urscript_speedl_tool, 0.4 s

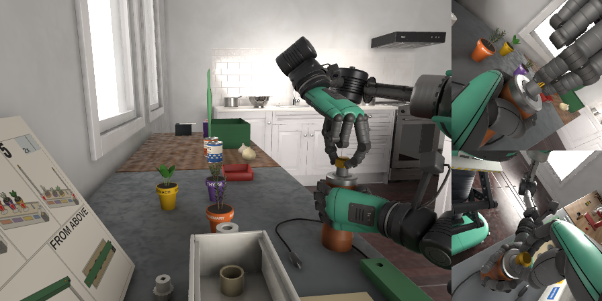R 216 126 530, 1 100 -4, 57 -4 -82, 19, tips 15 30 124, 23 64 125, 6 64 125, -10 42 56, -22 42 51. L 220 192 571, 11 4 99, 99 0 -11, 8, tips 16 -34 122, 21 -61 124, 4 -53 123, -12 -59 122, -26 -66 108. Base. Camera 299, 0 20 98, 100 1 0

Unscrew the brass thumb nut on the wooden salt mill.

speedl(in_tool([0.000, -0.001, 0.001, -0.01, 0.01, -0.21]), a=5) # right
rq_move(194) # right
set_thumb([-0.004, -0.044, 0.011]) # right
set_index([0.004, 0.019, 0.004]) # right
set_middle([0.000, 0.022, 0.007]) # right
set_ring([0.003, -0.001, 0.000]) # right
set_little([0.000, 0.000, 0.000]) # right
speedl(in_tool([0.000, 0.000, 0.000, 0.00, 0.00, 0.00]), a=5) # left
rq_move(255) # left
set_thumb([0.000, 0.000, 0.000]) # left
set_index([0.000, 0.000, 0.000]) # left
set_middle([0.000, 0.000, 0.000]) # left
set_ring([0.000, 0.000, 0.000]) # left
set_little([0.000, 0.000, 0.000]) # left
set_base([0.000, 0.000, 0.000])
